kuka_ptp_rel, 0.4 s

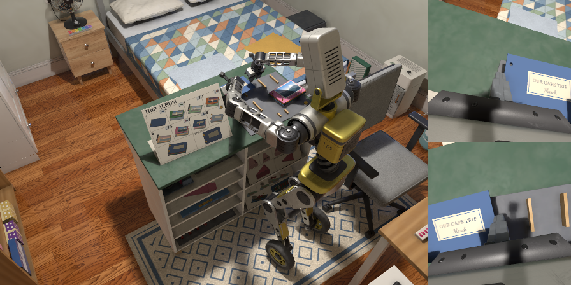R joints 83 25 -89 61 -110 72 48, 640 -196 897, 33 -7 -94, -16 -99 2, 0. L joints 89 5 -109 57 63 -48 -118, 671 9 899, 64 -8 -76, -14 -99 -1, 0. Torso joints 400. Base. Camera -494 1079 2245, 51 -43 -75, -67 -74 -3

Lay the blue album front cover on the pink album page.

R: PTP_REL {A1 1.43, A2 0.56, A3 2.08, A4 -1.30, A5 4.58, A6 -0.40, A7 -15.94}
L: PTP_REL {A1 4.99, A2 0.47, A3 -1.55, A4 11.74, A5 -3.72, A6 -13.80, A7 21.25}
SET_torso({t1 3.6})
